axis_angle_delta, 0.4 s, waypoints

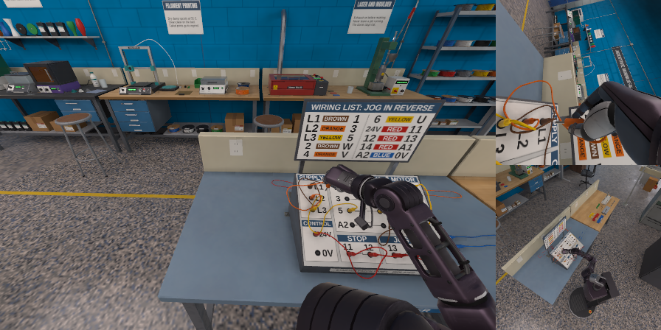R 256 -546 292, 37 -57 -73, 93 16 34, 1, tips 9 29 105, 13 49 106, 5 38 53, -9 36 47, -19 35 42. Base. Head -43 35. Camera 113 -64 671, 60 -56 -58, -69 -73 0

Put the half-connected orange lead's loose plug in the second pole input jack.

position: -3.6 -5.2 -3.0; rotation: -0.96 0.03 0.28 18.4; gripper: 0.0; thumb: 0.2 1.2 -0.4; index: 0.2 -1.2 -0.4; middle: 0.0 0.0 0.0; ring: 0.1 -0.1 0.0; little: 0.0 0.0 0.0
base: 0.0 0.0 0.0
head: 0.2 0.1
